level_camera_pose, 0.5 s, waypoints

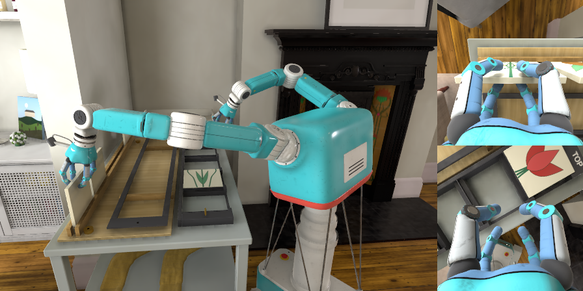R 5 410 1334, -48 85 22, 84 37 40, 42, tips 0 -27 123, 27 0 123, 0 28 123, -27 0 123. L -434 411 760, -32 95 -3, -73 -23 64, 33, tips 0 22 124, 23 0 124, 0 -25 124, -23 0 124. Base. Camera 562, 0 36 93, 100 0 0
R501602583452585522584537540042t500500500i500500500m500500500r500500500 L392603440468595497427477564033t500500500i500500500m500500500r500500500 B500500500

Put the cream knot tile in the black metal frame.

L392603440468595497427477564004t500490500i489500500m500511500r512500500
